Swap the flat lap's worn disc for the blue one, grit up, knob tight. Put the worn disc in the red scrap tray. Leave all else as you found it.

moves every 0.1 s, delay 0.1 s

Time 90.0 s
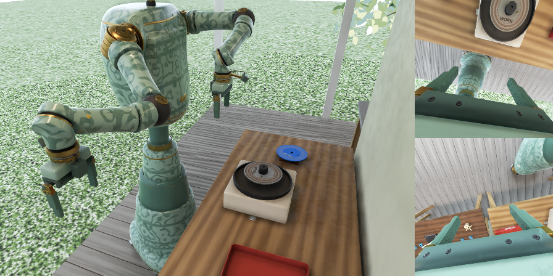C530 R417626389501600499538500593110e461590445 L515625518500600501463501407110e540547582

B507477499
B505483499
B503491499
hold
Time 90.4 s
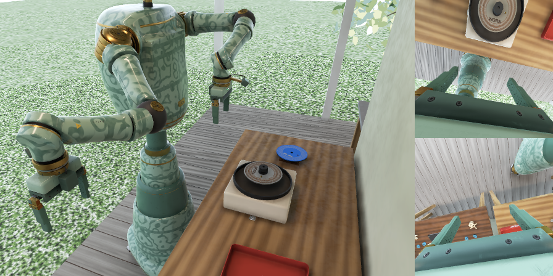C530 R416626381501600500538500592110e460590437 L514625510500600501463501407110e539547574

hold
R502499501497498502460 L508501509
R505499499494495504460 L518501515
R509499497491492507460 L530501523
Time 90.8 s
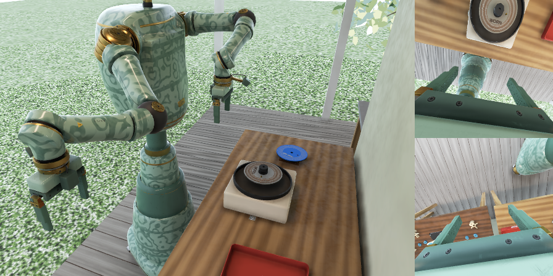C530 R417625382498600495535505594074e461592439 L518625514500600501463501407110e541547578

R511498497489489509488 L537501530
R512497498488488509500 L541500533
R512496498487489509500 L541500534
R512496496487489509500 L540501533
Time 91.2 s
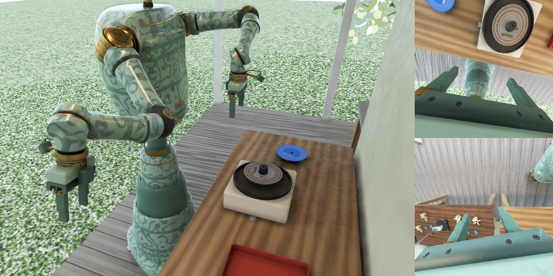C530 R422624380486596476517526595062e464602450 L535625527500600500463500407110e546545594

R512497496488489509500 L540501533
R512497496488489509500 L542500533
R512496496487488509500 L542501534
R513495497487488509500 L541501533
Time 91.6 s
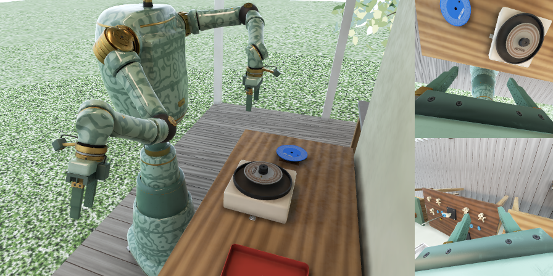C530 R428622378479587456496544590062e463612460 L553625542500600500463500407110e547544609

R513495497487489509500 L539501532
R513496496487489509500 L532500526
R513496496488489509500 L522501518
R513495496488488510500 L511501509
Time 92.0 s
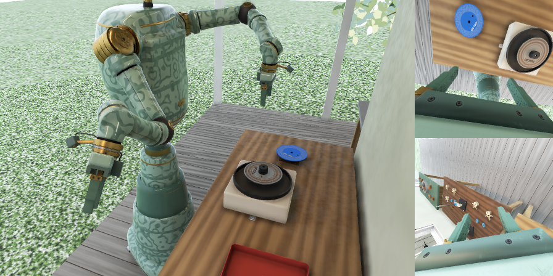C530 R434619377477574437475558577062e459620471 L567625553500600500463500407110e547545617

R514495496487488510500
R514495497487489509500
R514495497487489509500
R514494497487488509500
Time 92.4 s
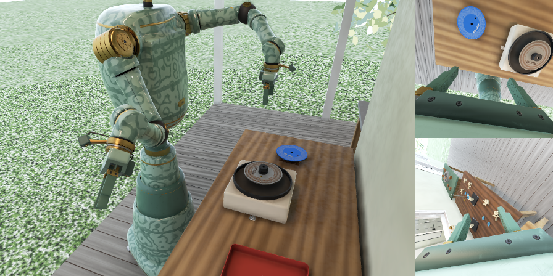C530 R440616375480557420454566559062e453626480 L567625554500600501463501407110e547545617

R515494497487488509500
R515494497487489509500
R515494498488489509500
R515494498488488509500
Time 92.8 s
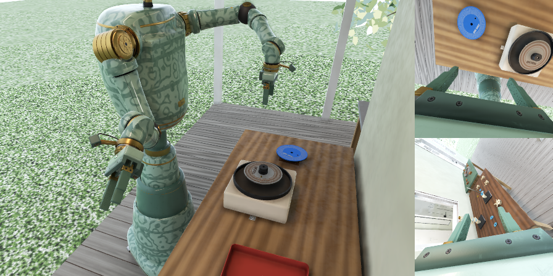C530 R447614374487539409436567537062e444630487 L567625554500600501463501407110e547544617

R516494498487488510500
R516494498487489510500
R516494499487488509500
R516494499487488509500
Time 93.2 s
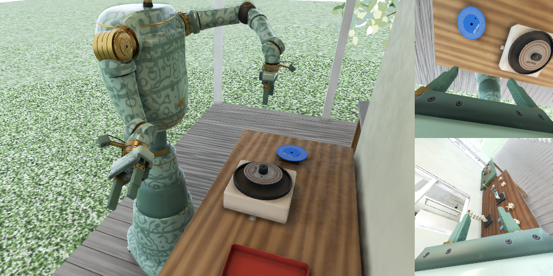C530 R454611374500520402423562513062e434633490 L567625554500600501463501407110e547544617

R517495499487488509500
R517495499487488509500
R517494500487488509500
R517495500488489510500
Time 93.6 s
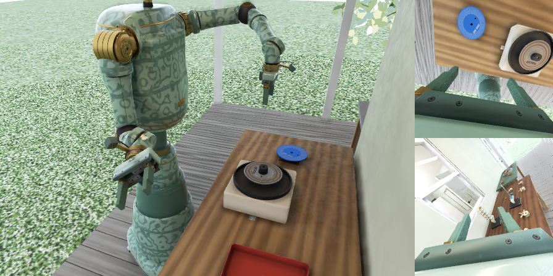C530 R462608373516501401415550487062e424634490 L567625554500600501463501407110e547545617

R516495500488489509500 L500501501
R517495501487488509500
R517495501487488509500e476496487
R517495501487489510500
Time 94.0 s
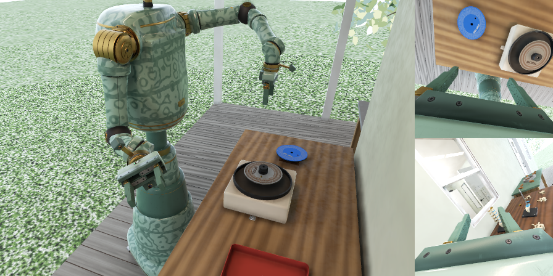C530 R469605374533486406413533465062e416633486 L568625554500600501463501407110e547544617

R517495501488488510500
R517496502488488509500
R518496502487488509500
R518496502487488509500
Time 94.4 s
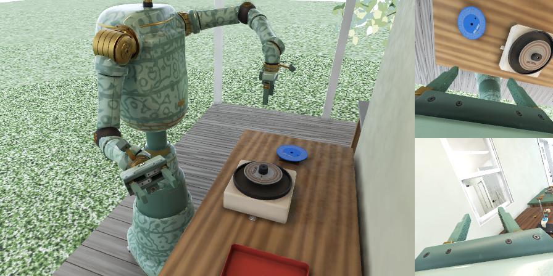C530 R477603374551476417417513445062e410631480 L567625554500600501463501407110e547544617

R517496502488489510500
R516497502488489510500
R517497503487488509500
R517497503487488509500e499494482
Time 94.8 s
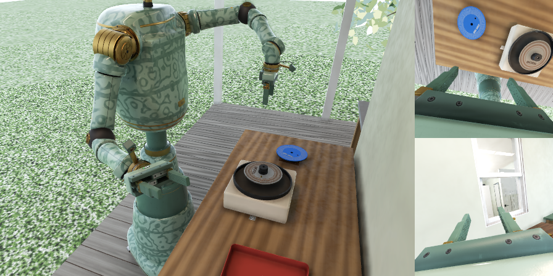C530 R484601375568470433428489432062e407628473 L567625554500600501463501407110e547544617

R517497503488489509500
R513498502491491508500
R509499502493493506500
hold
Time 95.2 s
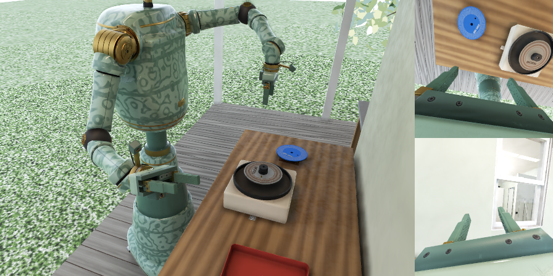C530 R490600376579469447440471426062e406625466 L567625554500600501463501407110e547545617

hold
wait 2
R500501500
L499501499
R499502500
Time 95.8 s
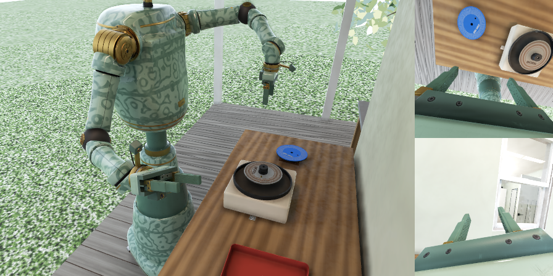C530 R491600376580470448440470425062e406625465 L567625554500600501463501407110e547545617

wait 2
R500500500
hold
R504501503500499500500
R514502509499496500500
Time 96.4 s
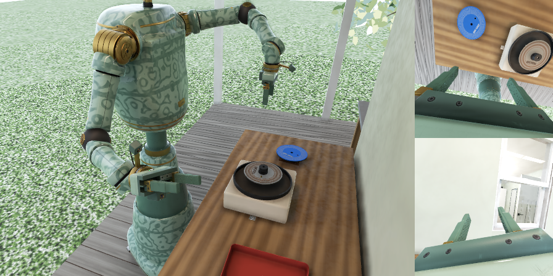C530 R491600376580470448440470425062e406625465 L567625553500600501463501407110e547545617

R529502519499491499500
R544501530499486499500e519502497
R557500543499481499500e526502497
R568497557497477499500e531501496
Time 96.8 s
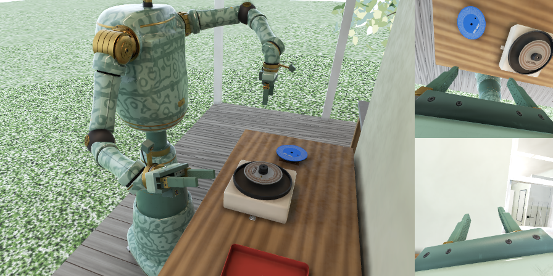C530 R505600386587468462453470417062e415626464 L567625553500600501463501407110e547544617

R574494571495473499500e536500494
R578491587493468500500e541497493
R576488601491464501500e545493492
R570486614488461502500e549489492
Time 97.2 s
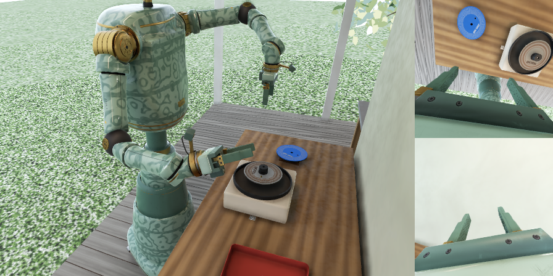C530 R537597419594466503490463408062e432625462 L567625553500600501463501407110e547544617

R559487624484459504500e552485493
R544491628479459506500e552480493
R528499625474459507500e552474493
R512509616470460508500e551469494
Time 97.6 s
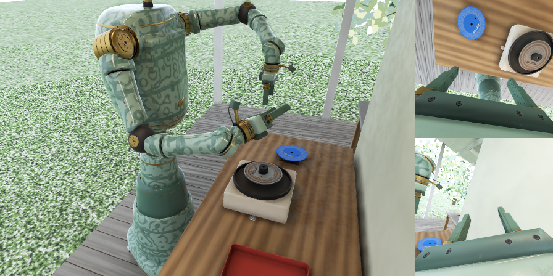C530 R561592471576481563543442431062e455617460 L567625553500600501463501407110e547545617

R500518601466463509500e549465496
R491528582462467510500e546461497
R485536558458471510500e542459498
R484539532456476510500
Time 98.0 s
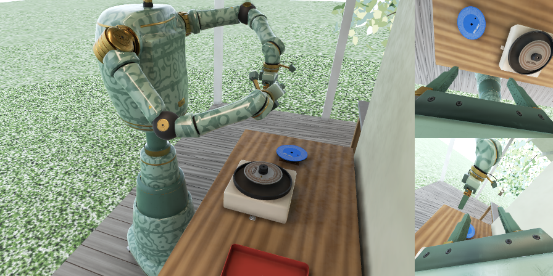C530 R561601511534530589573431495062e474602460 L567625553500600501463501407110e547545617

R486537509455481509500
R491531490457485507500 L500501500
R495524475459489505500
R498516466462492503500
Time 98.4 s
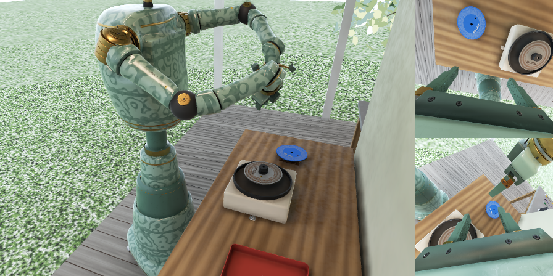C530 R556616512506582557574458553062e486585461 L568625554500600501463501407110e547545617

R500507463466495502500
R502501464471498502500e511470502
R503497470477499501500
R503496477483499500500
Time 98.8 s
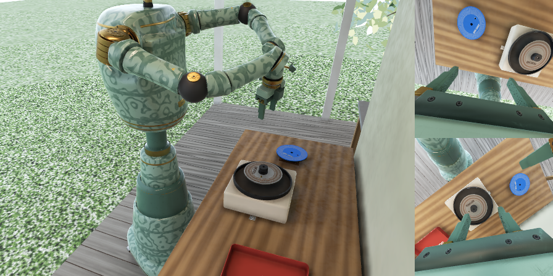C530 R556618497500599514571490570062e491573462 L568625553500600501463501407110e547545617

R502497485489499500500
R500499494495500500500
hold
R499501500
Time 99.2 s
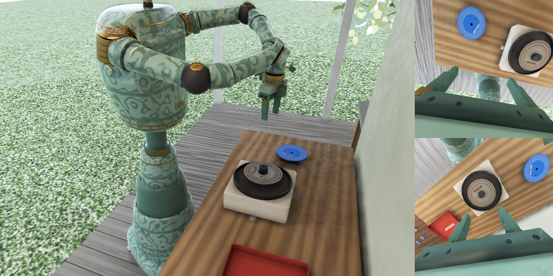C530 R557616491500600500571500571062e492570462 L568625554500600501463501407110e547545617

hold
hold
R500503501 L499503500
R499508500e500501497 L499508500e501508501
R499515500e501506495 L499514500e501515501
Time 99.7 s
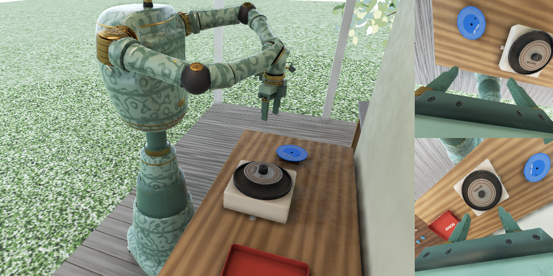C530 R557618491500600500571500571062e492571462 L567626553500600501463501407110e547546617

R500520500e502513495 L500520500e502520502
R500524501e502517496 L500524500e502523501
R500528500e502519496 L500528500e503525500
R500528500e502519496 L499528501e503525500
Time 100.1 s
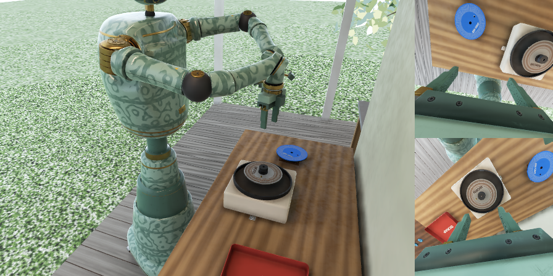C530 R557628491500600500571500571062e493578460 L568637553500600501463501407110e548556617

R499523500e502518496 L499524501e503523501
R499520500e502517496 L500520500e503520501
R499520500e502517496 L500520500e503519501
R499520500e503517496 L499520500e503519501
